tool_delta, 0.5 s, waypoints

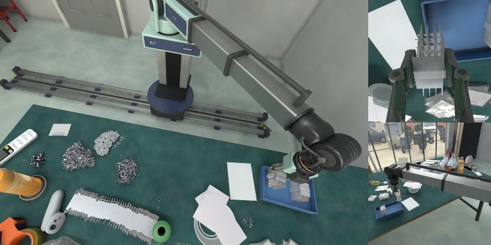R 369 566 133, 0 100 0, 94 0 -35, 35. Base. Camera 693, 6 86 50, 100 -7 0

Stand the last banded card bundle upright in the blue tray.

R500559515500500494487 B500501500
